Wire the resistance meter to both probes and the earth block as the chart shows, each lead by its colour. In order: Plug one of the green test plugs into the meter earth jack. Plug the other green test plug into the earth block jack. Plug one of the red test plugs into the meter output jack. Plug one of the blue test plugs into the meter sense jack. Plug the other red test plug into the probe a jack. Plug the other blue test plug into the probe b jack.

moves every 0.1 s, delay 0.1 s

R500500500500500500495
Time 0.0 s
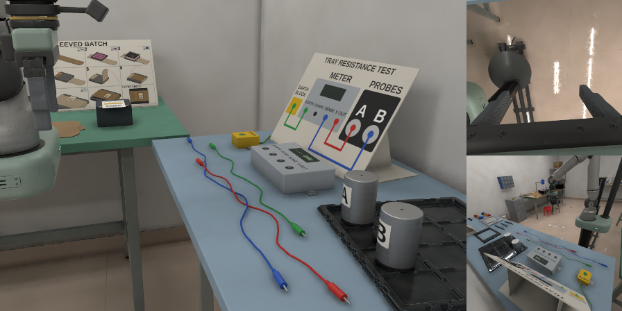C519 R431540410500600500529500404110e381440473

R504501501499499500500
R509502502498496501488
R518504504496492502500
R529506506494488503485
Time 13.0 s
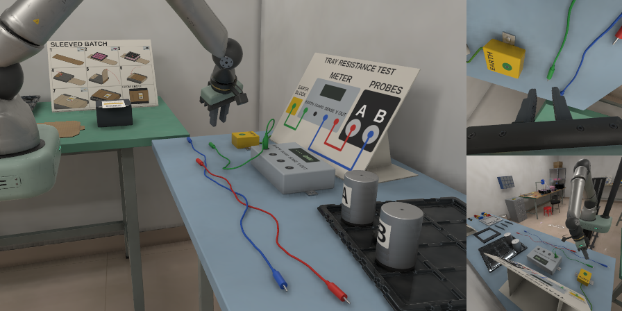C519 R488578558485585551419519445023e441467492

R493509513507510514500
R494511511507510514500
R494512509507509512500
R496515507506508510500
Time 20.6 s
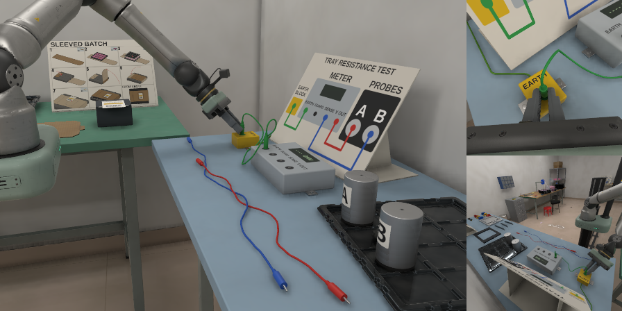C519 R507587568569570484477500403010e399487563

hold
hold
R500499500500500500513
hold
hold
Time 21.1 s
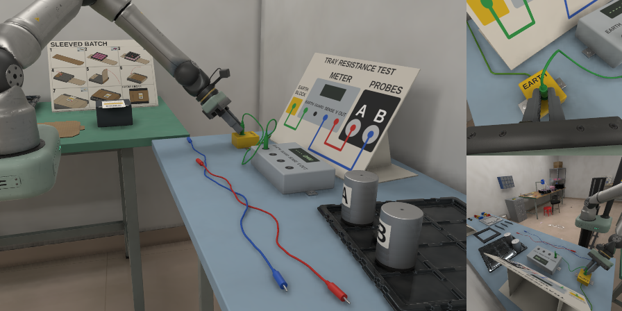C519 R507587568569571484477500403019e399487563

hold
R497498500
R492494499
R487490497502501502500
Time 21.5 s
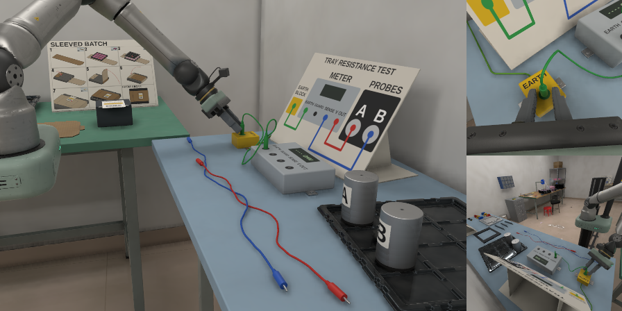C519 R506586567569571484477500403023e398486563

R482487494505503506500
R482488491507505509500
R484491488509507511500
R487495487510508513500
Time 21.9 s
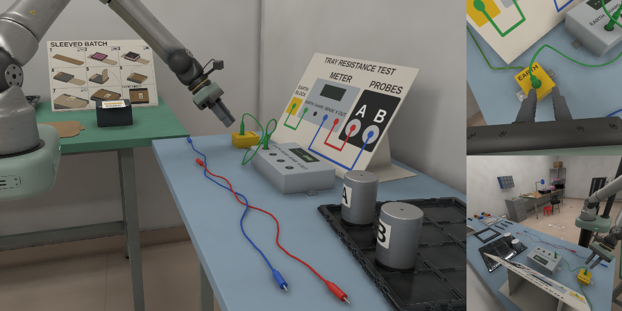C519 R498581564559580487470507405023e400471551

R489496486511508514500
R490497485511508514500
R490498485511507513500
R490499485511507513500
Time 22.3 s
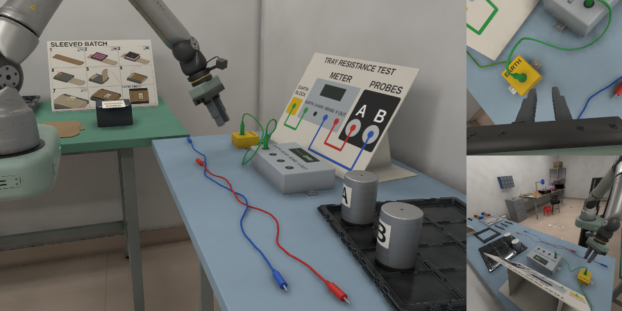C519 R493579557541591496457515411023e411461532

R491499484511508514500
R492499483511508514500
R492499484511508514500
R491500484511508514500
